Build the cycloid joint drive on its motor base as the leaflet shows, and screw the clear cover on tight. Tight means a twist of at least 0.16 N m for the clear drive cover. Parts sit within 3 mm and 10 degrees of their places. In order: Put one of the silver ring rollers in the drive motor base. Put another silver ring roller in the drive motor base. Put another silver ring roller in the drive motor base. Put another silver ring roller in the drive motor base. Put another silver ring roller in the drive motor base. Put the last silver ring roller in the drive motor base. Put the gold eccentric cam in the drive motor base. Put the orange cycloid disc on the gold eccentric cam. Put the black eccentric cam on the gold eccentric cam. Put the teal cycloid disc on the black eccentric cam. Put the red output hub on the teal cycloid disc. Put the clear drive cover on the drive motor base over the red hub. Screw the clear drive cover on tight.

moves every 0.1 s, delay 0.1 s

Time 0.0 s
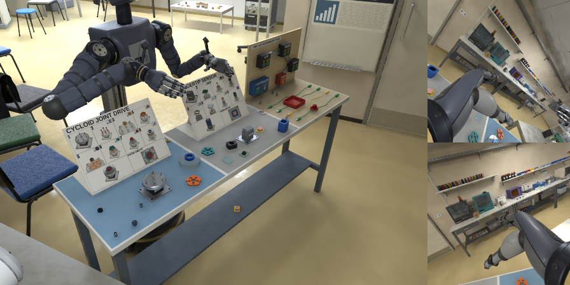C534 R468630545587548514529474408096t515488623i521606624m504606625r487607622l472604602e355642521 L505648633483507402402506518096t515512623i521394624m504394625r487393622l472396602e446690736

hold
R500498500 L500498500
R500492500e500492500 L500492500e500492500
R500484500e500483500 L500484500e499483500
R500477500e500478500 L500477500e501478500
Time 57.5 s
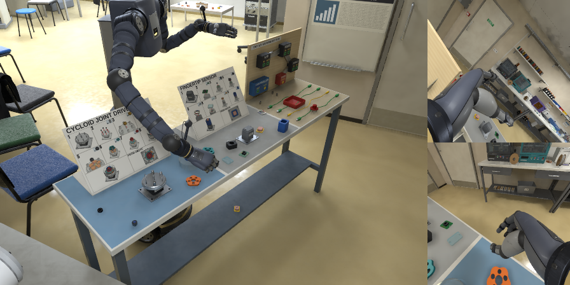C534 R508712534524581553591500458017t515524625i515569625m507544574r490540566l479539560e423626548 L516623714528507404404506472096t515512623i521394624m504394625r487393622l472396602e413665781

R499499501 L499500501 B512501579
B512501581
B511501581
R500500501500499500500 B511501581
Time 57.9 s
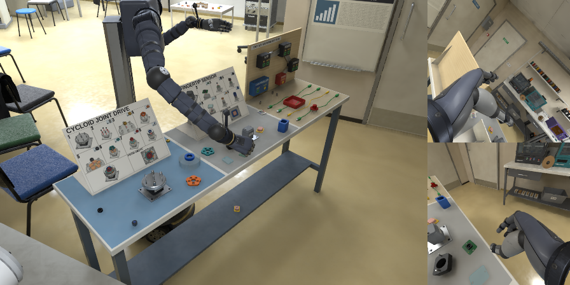C534 R541712561512581557598500479017t515524625i515569625m507544574r490540566l479539560e450626555 L510623739548507412412506452096t515512623i521394624m504394625r487393622l472396602e399665783

B512501580
B512501579
B511501576
B510501572
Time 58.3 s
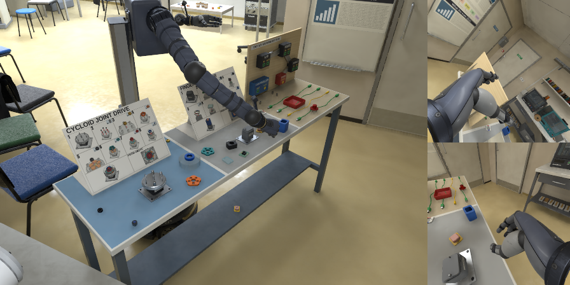C534 R571712600497581559600500504017t515524625i515569625m507544574r490540566l479539560e485626573 L498623765568507427427506432096t515512623i521394624m504394625r487393622l472396602e379665780

B509501567
B509501562
R500499499 B508501556
R500499499 B507501550
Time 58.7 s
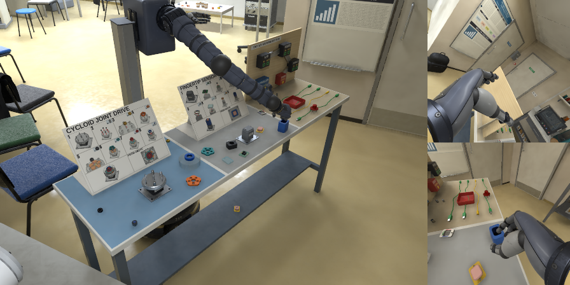C534 R588712639485581557597500525017t515524625i515569625m507544574r490540566l479539560e510626593 L482623785582507443442506418096t515512623i521394624m504394625r487393622l472396602e363665774

R500500499 B506501543
L500500499 B505501536
B504500528
R499500498500501500500 L500499499 B503500521
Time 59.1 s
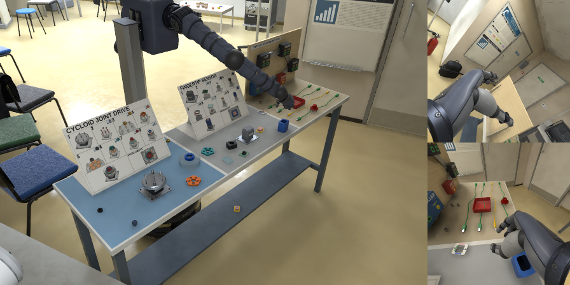C534 R596712667477581554592500539017t515524625i515569625m507544574r490540566l479539560e526626612 L469623796589507456455505411096t515512623i521394624m504394625r487393622l472396602e352665767

B502500513
R500499498 L501500499
hold
hold
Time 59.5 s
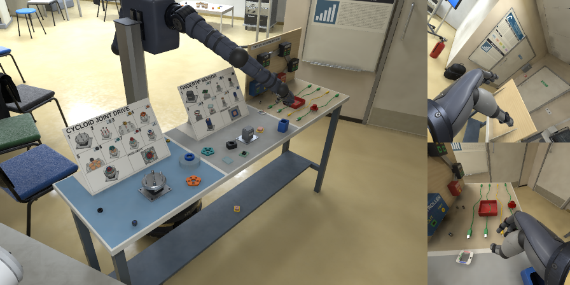C534 R597712673476581553591500541017t515524625i515569625m507544574r490540566l479539560e528626615 L466623798591507458458506409096t515512623i521394624m504394625r487393622l472396602e351665766

hold
hold
hold
R497502509500499500500
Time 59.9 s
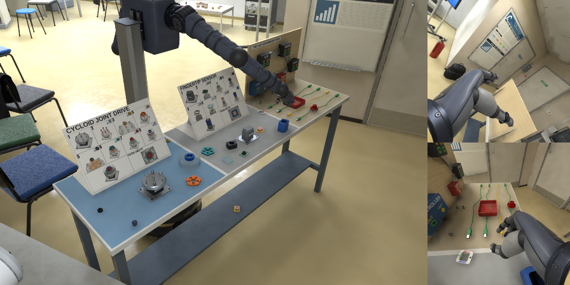C534 R597711673476581553591500541017t515524625i515569625m507544574r490540566l479539560e528626615 L467623798591507458458506409096t515512623i521394624m504394625r487393622l472396602e351665766

R493503518500498500500
R489505528500496500500
R487507537500494500500
R484510547500491500500
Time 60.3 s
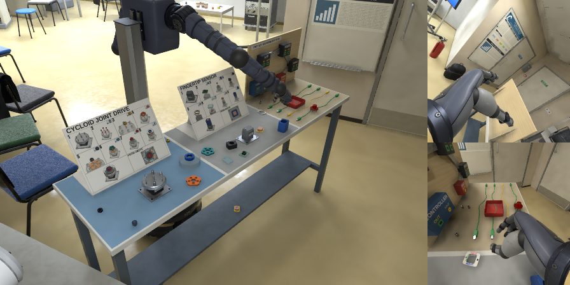C534 R593713682473581552589500545017t515524625i515569625m507544574r490540566l479539560e528627616 L467623798591507458458506409096t515512623i521394624m504394625r487393622l472396602e351665766

R482511551500490500500
R482512549500490500500
R484512544500491499500
R486513536500494500500
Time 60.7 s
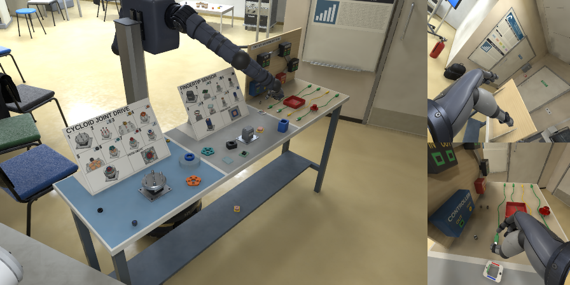C534 R585718703466581548581500558017t515524625i515569625m507544574r490540566l479539560e531633626 L467623798591507458458506409096t515512623i521394624m504394625r487393622l472396602e351665766

R488514528500496500500
R492515518500497500500
R495514511
R498508505
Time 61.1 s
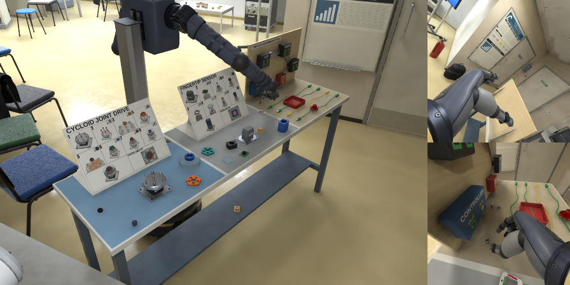C534 R580725715463581546578500563017t515524625i515569625m507544574r490540566l479539560e531640637 L467623798591507458458506409096t515512623i521394624m504394625r487393622l472396602e351665766

hold
hold
hold
R496508504500499499500
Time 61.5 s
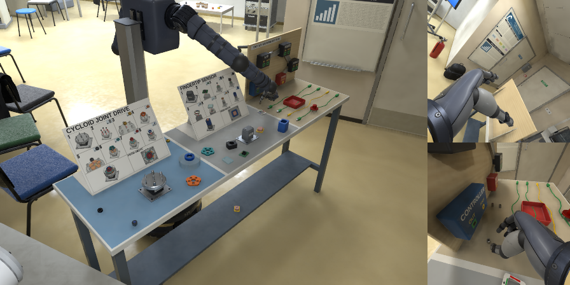C534 R580726715463581546578500563017t515524625i515569625m507544574r490540566l479539560e531640637 L467623798591507458458506409096t515512623i521394624m504394625r487393622l472396602e351665766

R493515509t500502500i500499500
R492518511t500505499i500496499m500500499r500500498l500500499
R494516509t500504500i500497500m499500500r499500500l500499500
R494513507t500503499l500499500
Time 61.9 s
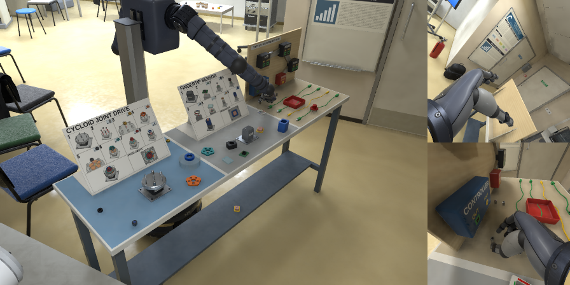C534 R577732719463581545577500564013t515527624i515567625m507544574r490540565l479539559e530644641 L467623798591507458458506409096t515512623i521394624m504394625r487393622l472396602e351665766

R496509504t500502500i500498500m500500498r500500499l500500499
R498505502t499500500i500499500m500500501r501500500l500501500
Rt500502500i500497499m500500499r500500499l500501499
Rt500500501i500499500m500500502r500500501l500500501
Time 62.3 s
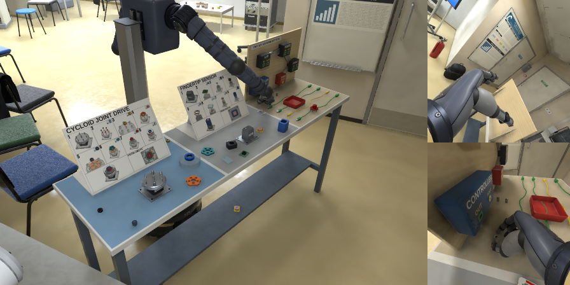C534 R576736720463581545577500564011t515529624i515566625m506544573r490540565l479539559e528647645 L467623798591507458458506409096t515512623i521394624m504394625r487393622l472396602e351665766

Rt500502499i500497499m500500499r499500500l501500500
Rt500502500i500499500m500500501r500500501l500500501
Rt500505500i500497500
Rt500503501i500498501
Rt500504500i500497500
Rt500504500i500496500
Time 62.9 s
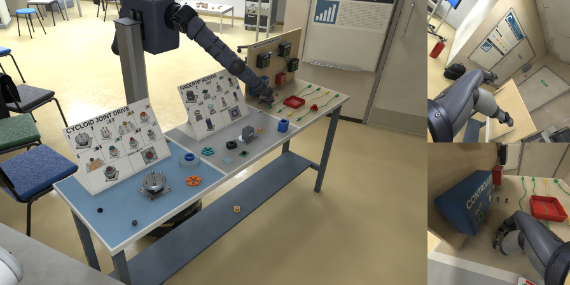C534 R576736720463581545577500564004t515534625i516562625m506544574r490540566l478539560e528647645 L467623798591507458458506409096t515512623i521394624m504394625r487393622l472396602e351665766

Rt500505500i500495500
Rt500502500
Rt500503499i500497499m500500499r500500499l501500499
Rm500500497r500500497l501500498
